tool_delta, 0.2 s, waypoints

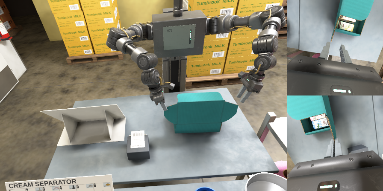R 53 695 729, 31 95 -8, -4 -7 -100, 2. L 450 659 728, -32 95 -6, 1 6 100, 32. Base. Camera 1685, -6 63 77, 100 9 0

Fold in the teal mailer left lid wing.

R501499501500500500498 L499497528501499500493 B500500500
